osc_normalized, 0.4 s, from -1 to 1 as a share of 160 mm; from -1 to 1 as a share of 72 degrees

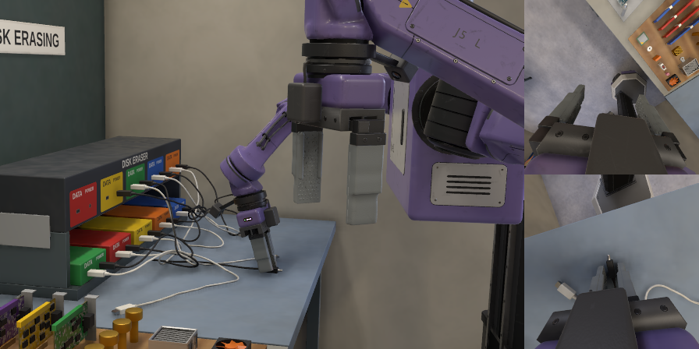R 359 -214 877, -27 6 -96, 20 98 0, 23. L 256 523 1161, 0 0 -100, 48 -88 0, 94. Base. Camera 281 1201 1292, 7 -99 -16, -100 -7 2

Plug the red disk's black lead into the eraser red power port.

[-0.001, 0.001, -0.003, -0.001, 0.002, 0.000, 1.00, 0.000, 0.000, 0.000, 0.000, 0.000, 0.000, -1.00, 0.000, 0.000, 0.000]
